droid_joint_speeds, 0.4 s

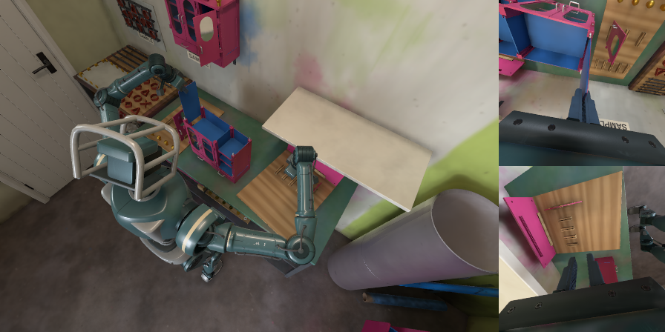R joints 107 67 -85 101 99 -95 -50, 468 -336 388, 22 11 -97, -97 11 -21, 20. L joints 102 59 -67 103 87 -101 38, 493 299 458, 44 -3 -90, 7 100 0, 3. Torso joints 491. Base. Camera -45 -447 1234, 43 28 -86, 59 -81 3

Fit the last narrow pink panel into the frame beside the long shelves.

[-0.01, 0.00, -0.01, 0.01, -0.01, 0.01, 0.00, 0.82, -0.35, 0.23, -0.21, 0.33, -0.22, 0.47, 0.10, 1.00, 0.006, 0.000, 0.000, 0.000]
